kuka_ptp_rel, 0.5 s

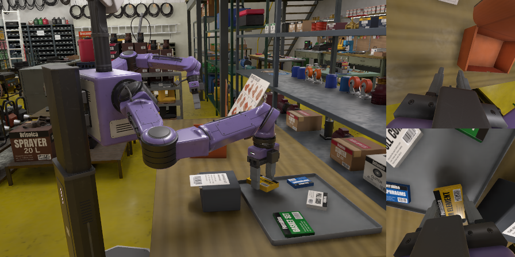R joints 127 115 57 109 -64 -118 125, 330 -564 41, 0 0 -100, -100 -3 0, 57. L joints 111 32 71 89 -33 -86 36, 531 70 152, -6 -28 -96, -61 -75 26, 33. Torso joints 680. Base. Camera -346 -1184 486, 54 80 -28, 82 -57 -3

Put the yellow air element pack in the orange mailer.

R: PTP_REL {A1 -5.73, A2 -5.36, A3 13.29, A4 16.91, A5 19.38, A6 -12.14, A7 18.26}
R: GRIP(55.8)
L: PTP_REL {A1 0.00, A2 -0.10, A3 0.00, A4 -0.07, A5 0.01, A6 -0.01, A7 0.04}
